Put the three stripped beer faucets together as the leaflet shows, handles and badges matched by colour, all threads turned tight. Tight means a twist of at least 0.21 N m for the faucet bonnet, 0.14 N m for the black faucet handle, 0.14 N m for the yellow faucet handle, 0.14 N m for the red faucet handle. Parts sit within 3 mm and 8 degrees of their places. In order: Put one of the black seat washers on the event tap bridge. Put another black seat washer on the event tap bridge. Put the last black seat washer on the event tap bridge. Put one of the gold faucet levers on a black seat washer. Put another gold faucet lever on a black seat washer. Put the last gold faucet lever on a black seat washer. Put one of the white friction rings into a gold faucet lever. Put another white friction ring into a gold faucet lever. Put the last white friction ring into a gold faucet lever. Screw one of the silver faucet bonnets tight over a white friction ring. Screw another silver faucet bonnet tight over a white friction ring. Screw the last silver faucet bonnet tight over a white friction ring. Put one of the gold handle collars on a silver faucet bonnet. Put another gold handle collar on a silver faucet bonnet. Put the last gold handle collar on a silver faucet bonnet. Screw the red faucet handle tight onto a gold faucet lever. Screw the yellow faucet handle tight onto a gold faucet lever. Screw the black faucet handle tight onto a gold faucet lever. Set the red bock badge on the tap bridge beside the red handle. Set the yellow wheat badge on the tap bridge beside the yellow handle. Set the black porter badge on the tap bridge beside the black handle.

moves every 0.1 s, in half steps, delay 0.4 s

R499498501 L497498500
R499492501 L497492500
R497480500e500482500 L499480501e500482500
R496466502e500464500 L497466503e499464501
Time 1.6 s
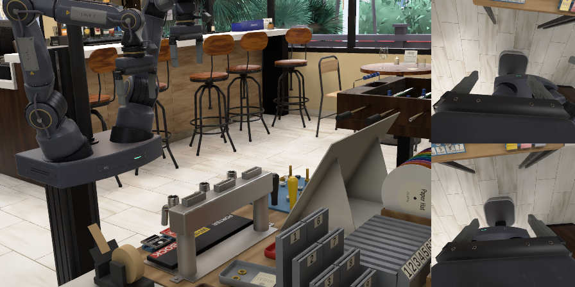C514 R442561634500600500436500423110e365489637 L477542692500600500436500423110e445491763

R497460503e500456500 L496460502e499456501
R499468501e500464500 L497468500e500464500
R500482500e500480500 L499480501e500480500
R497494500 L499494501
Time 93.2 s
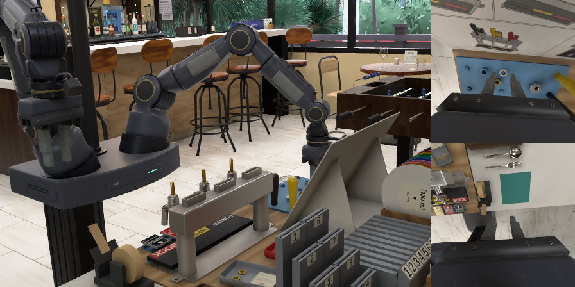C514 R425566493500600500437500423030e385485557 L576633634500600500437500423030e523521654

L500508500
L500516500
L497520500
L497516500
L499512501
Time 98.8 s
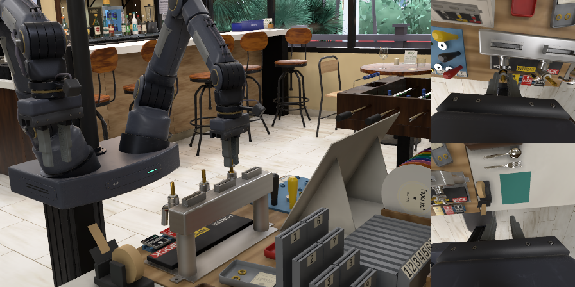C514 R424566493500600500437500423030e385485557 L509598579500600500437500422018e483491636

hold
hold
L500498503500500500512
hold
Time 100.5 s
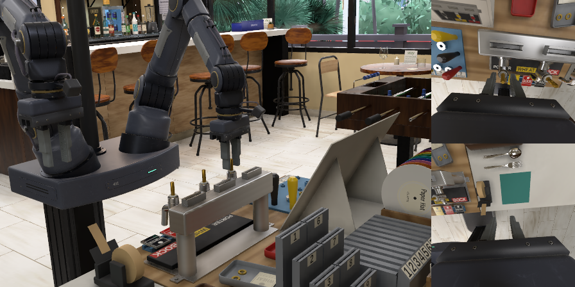C514 R424566493500600500437500423030e385485557 L509597579500600500437500422030e483491636

L557522611500480500500
L557534614500478500500
L554540609500478500500
L551548606500478500500
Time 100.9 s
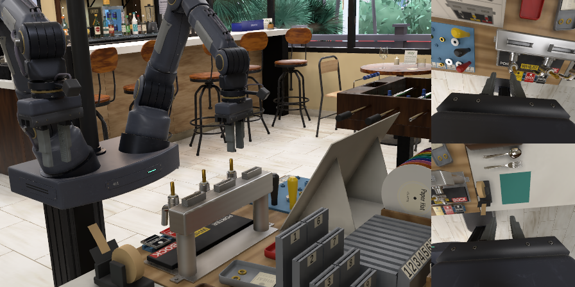C514 R424566493500600500437500423030e385485557 L514588588500600500442500419030e482487646

L549554602500478500500
L550564600501478499500
L548572596501478499500
L541582584500478500500
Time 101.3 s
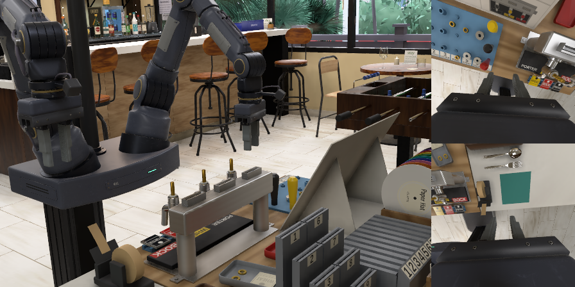C514 R424566493500600500437500423030e385485557 L526595612500600500456500410042e486486657

L534590573500480500500
L523586547500486497500
L512580526500490497500
L502558510500494500500
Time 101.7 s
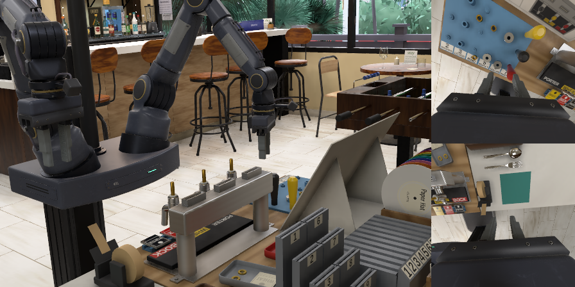C514 R424566493500600500437500423030e385485557 L537609633500600500471500404042e494490660

L500532503
L499514501
hold
hold
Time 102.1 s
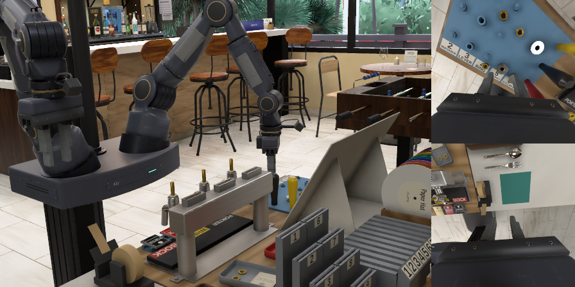C514 R425566493500600500437500423030e385485557 L542629644500600500483500402042e508501658

hold
hold
hold
L499498499
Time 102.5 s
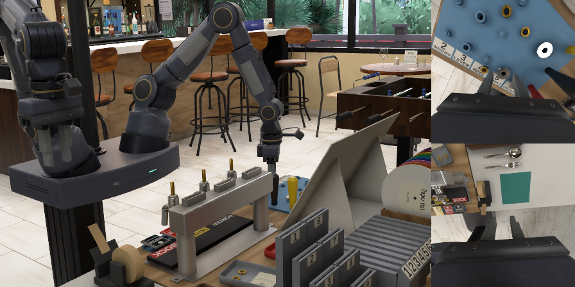C514 R424566493500600500437500423030e385485557 L542633645500600500484500401042e511504657

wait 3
L499510501
L499520501
L500524500
L500522500
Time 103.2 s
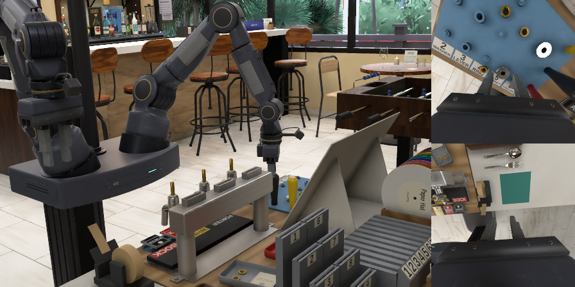C514 R424566493500600500437500423030e385485557 L542633644500600500484500401042e510504656

L499514501
L496508502
hold
L499500501
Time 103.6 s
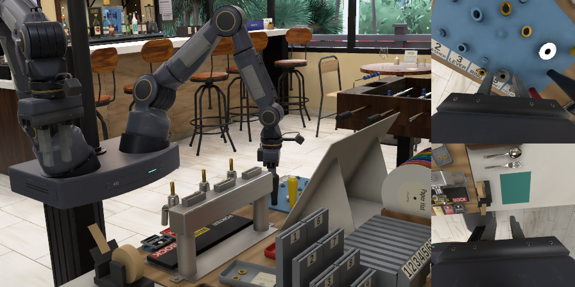C514 R425566493500600500437500423030e385485557 L542637644500600500484500401042e513506655

L500498503501500499460
L499498501501500499460
L497500500499500499460
L500500500
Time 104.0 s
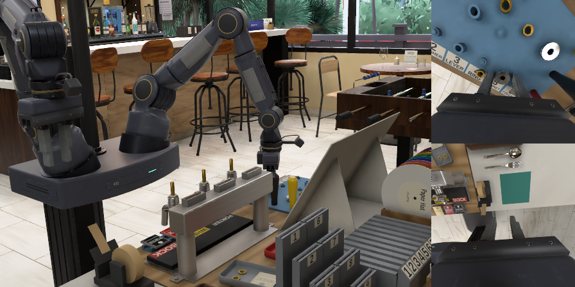C514 R424566493500600500437500423030e385485557 L542639644500600500484500401042e514508655

hold
L499498501500500500468
hold
hold
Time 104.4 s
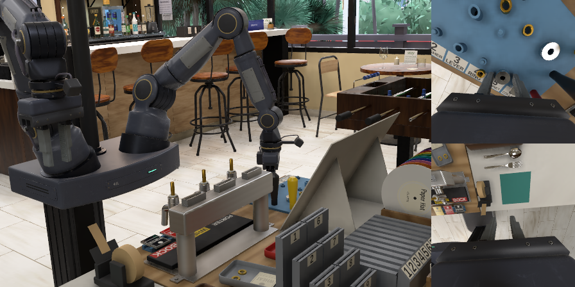C514 R424566493500600500437500423030e385485557 L542639644500600500484500401035e514508654

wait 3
L499482501
L497458500
L494426495500494500500
L489404485500486500500
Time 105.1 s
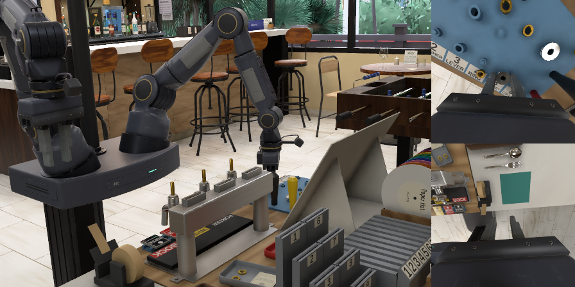C514 R424566493500600500437500423030e385485557 L542639644500600500484500401031e514508655

L475396462500476500500
L459400437501468501500
L448414422501464501500
L442426414500464500500
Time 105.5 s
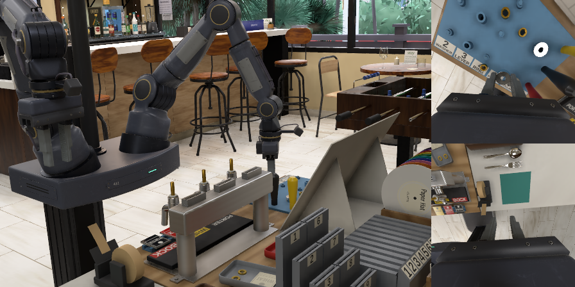C514 R425566493500600500437500423030e385485557 L542628643501600500487500401031e508502656

L438436408499464501500
L436442403499464501500
L436448401500464500500
L436454401500464500500
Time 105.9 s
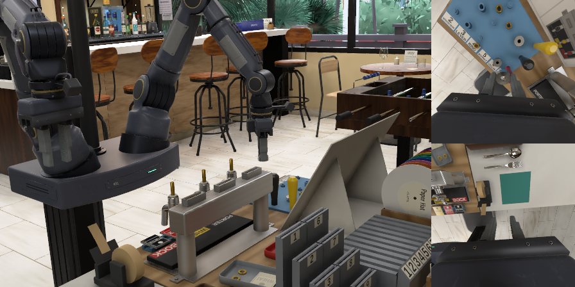C514 R424566493500600500437500423030e385485557 L533608629501600500511500401031e491489655

L433458398500462500500
L431460397499462501500
L431464397499464501500
L433468398500464500500
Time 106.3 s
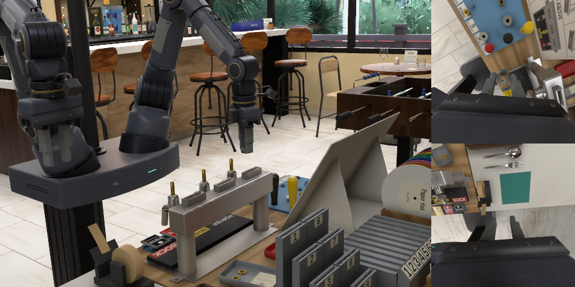C514 R424566493500600500437500423030e385485557 L519595608501600501537500407031e478484649

L434472399499464499500
L431474397497462500500
L430478395499462501500
L431484397500464500500
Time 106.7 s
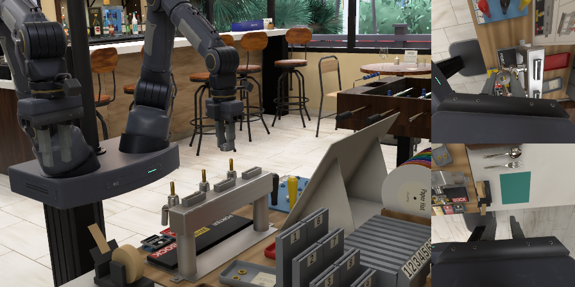C514 R424566493500600500437500423030e385485557 L505587584500600501562501421031e467485638

L431492394500464500500
L433500398497466500500
L442512414497470500500
L455520433499474501500
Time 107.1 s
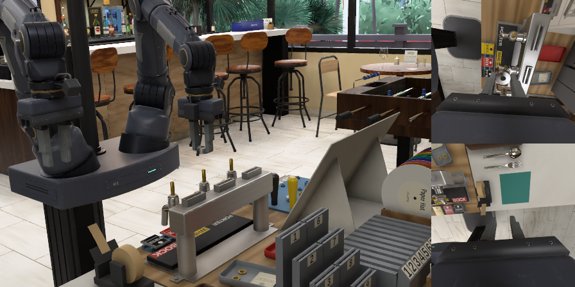C514 R424566493500600500437500423030e385485557 L490582561500600501581501442031e456490625

L473524461499484501500
L489522482
L499512499499498499500
hold
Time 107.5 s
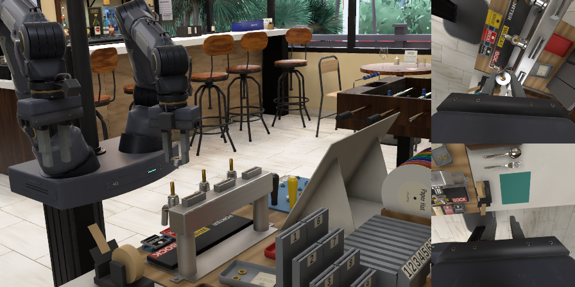C514 R424566492500600500437500423030e385485557 L476584538500600501594500465031e448504608

L500498503
hold
L500500503
L500508503
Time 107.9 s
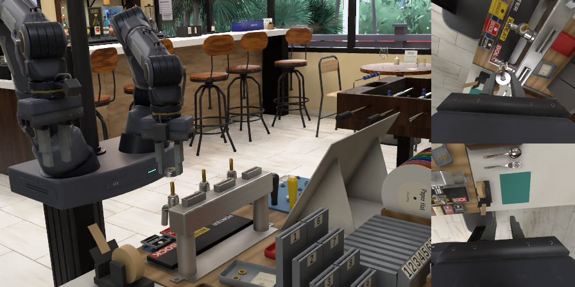C514 R424566493500600500437500423030e385485557 L474587536500600501595500468031e447507606

L499518504
L499528504
L500532503e496516489
L502534504e495516488
L500532503
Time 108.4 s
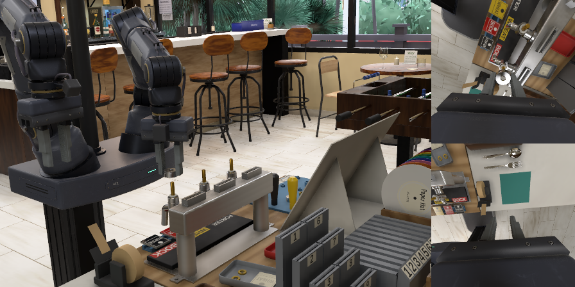C514 R424566493500600500437500423030e385485557 L474588535501600501595500468031e447507605

L500528503
L500524503
L500514503499500501500
L500506503
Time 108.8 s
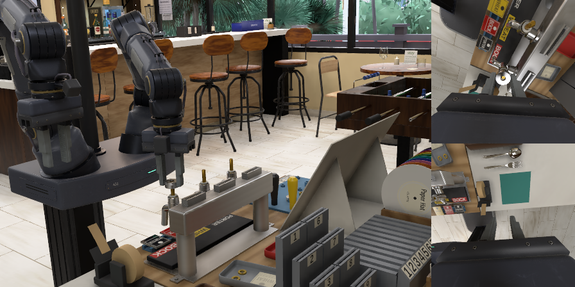C514 R424566493500600500437500423030e385485557 L474595536500600501595500468031e447509604

hold
hold
L500500503500546500500
L499500504500594500500
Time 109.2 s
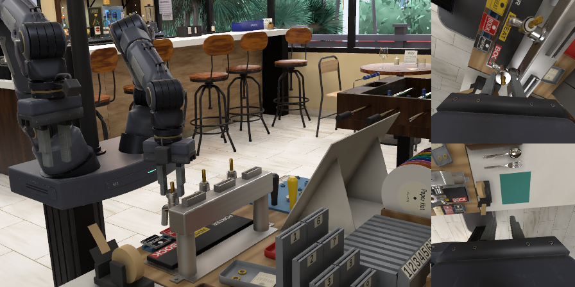C514 R424566493500600500437500423030e385485557 L474601536500600501595500468031e447511602

L499500504500610500500
L500500503500610500500
L500500503500612500500
L500500503500610500500
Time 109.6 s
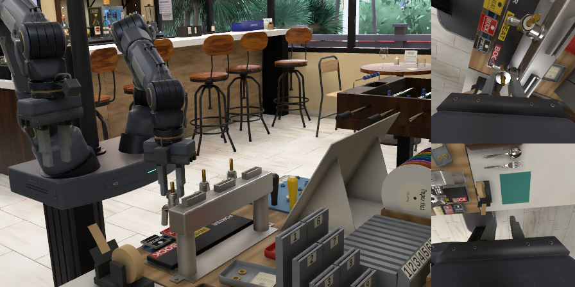C514 R424566493500600500437500423030e385485557 L474601536500600501584500446031e450510603

L500500503500610500500
L500500503500612500500
L501500501500610500500
L501500501500614500500
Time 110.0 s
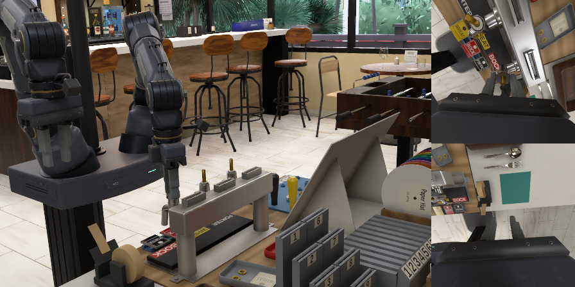C514 R424566493500600500437500423030e385485557 L474601536501600501526500404031e455509604

L501500501500612500500
L501500501499610501500
L501500501499610501500
L500500500499612501500
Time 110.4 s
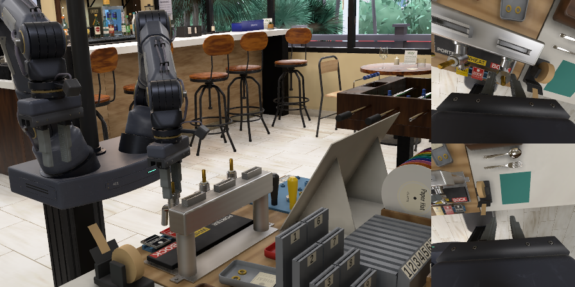C514 R424566493500600500437500423030e385485557 L474601536501600500446501416030e462508606

L500500500500610500500
L500500500499612501500
L500500500499612501500
L500500500499610501500
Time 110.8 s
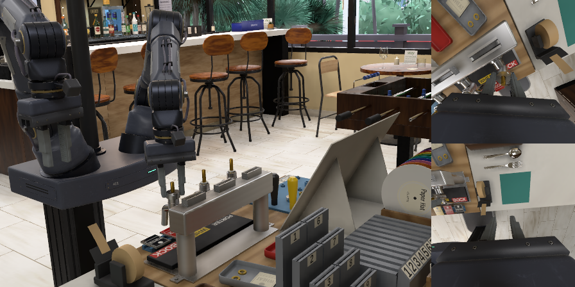C514 R424566493500600500437500423030e385485557 L474601536500600500401500485030e470508607

L499500499500612500500
L499500499500612500500
L499500499499612501500
L499500499499612501500
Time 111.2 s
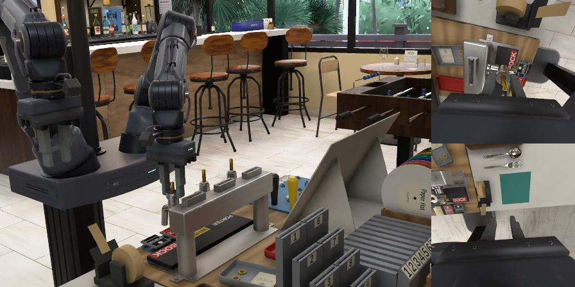C514 R424566493500600500437500423030e385485557 L475601536500600500423500563030e477510608

L497500500499612501500
L497500500499612501500
L497500500499612501500
L497500500499604501511
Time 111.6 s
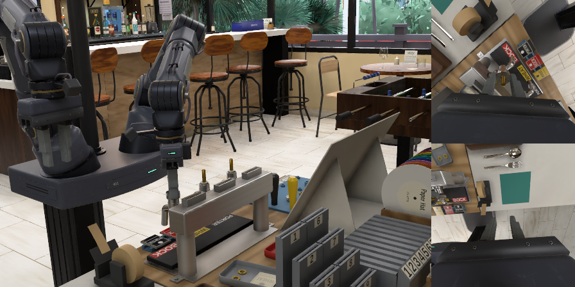C514 R424566493500600500437500423030e385485557 L475601536500600500496500600030e483514609

L499500501499564501500
hold
hold
L499500501500500500500
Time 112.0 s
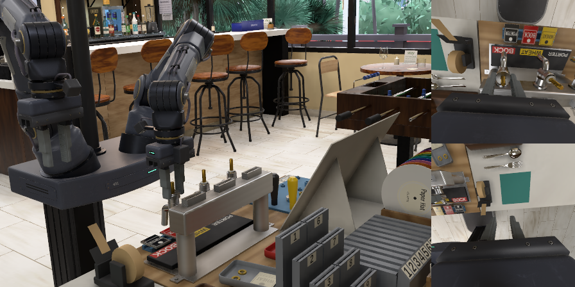C514 R424566493500600500437500423030e385485557 L475601536500600501578500562030e489518609

L499500504500500500500
hold
L500498503
hold
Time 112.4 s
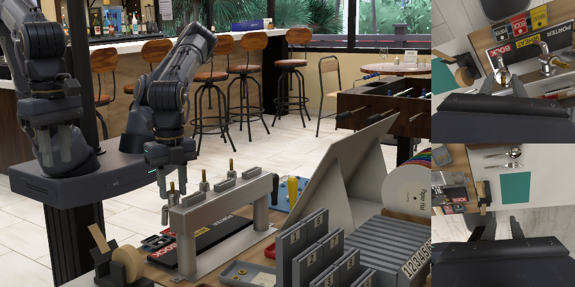C514 R424566492500600500437500423030e385485557 L475601535500600501589500546041e489519609

hold
hold
hold
hold
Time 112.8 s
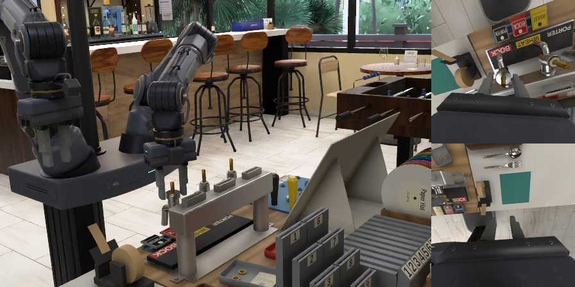C514 R424566493500600500437500423030e385485557 L475601535500600501589500546041e489519609

L500500506
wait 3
L500498503500452500500
L500498503500402500500
L500496503500384500500
L499496504500386500500
